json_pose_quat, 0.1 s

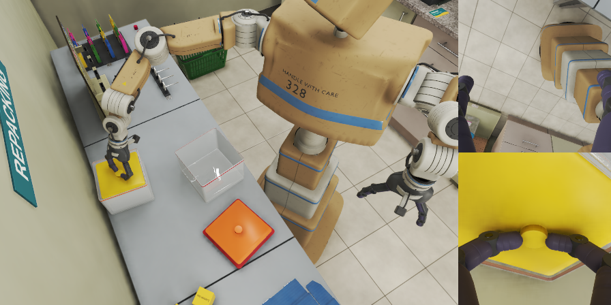R 522 -510 938, 34 -6 -94, 14 99 -1, 21, tips 0 -20 130, 0 18 131. L 300 297 1152, 0 0 -100, 0 -100 0, 126, tips 0 75 146, 0 -74 147. Base. Camera 785 151 1925, -45 -32 -83, -53 85 -4
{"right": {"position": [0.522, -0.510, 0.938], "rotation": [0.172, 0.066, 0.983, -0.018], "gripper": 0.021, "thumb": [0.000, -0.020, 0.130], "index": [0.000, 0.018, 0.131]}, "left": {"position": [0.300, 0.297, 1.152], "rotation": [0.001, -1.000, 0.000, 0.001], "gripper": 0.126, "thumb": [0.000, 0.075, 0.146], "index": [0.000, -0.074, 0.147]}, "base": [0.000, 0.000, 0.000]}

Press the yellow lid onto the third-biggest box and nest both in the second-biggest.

{"right": {"position": [0.522, -0.510, 0.940], "gripper": 0.006, "thumb": [0.000, 0.003, 0.113], "index": [0.000, -0.015, 0.103]}}
